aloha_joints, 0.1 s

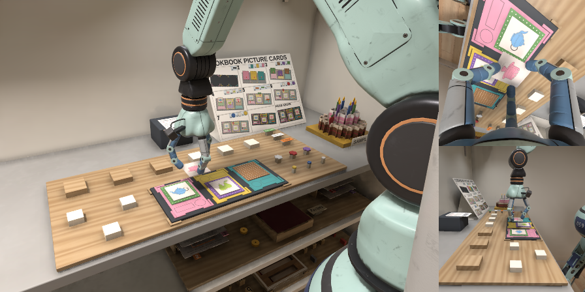R joints 6 28 111 2 33 8, 444 -45 86, 0 0 -100, 97 -26 0, 52, tips 0 -31 145, 32 17 146, -32 16 146. Torso joints 280. Base. Camera -57 387 460, 62 -65 -44, -71 -70 2
[0.099, 0.494, 1.940, 0.032, 0.574, 0.135, 0.37, 0.000, -0.031, 0.145, 0.032, 0.017, 0.146, -0.032, 0.016, 0.146, 0.280, 0.000, 0.000, 0.000]

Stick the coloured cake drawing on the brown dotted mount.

[0.209, 0.480, 1.975, 0.049, 0.557, 0.012, 0.26, 0.000, -0.027, 0.144, 0.021, 0.012, 0.143, -0.021, 0.012, 0.143, 0.280, 0.000, 0.000, 0.000]
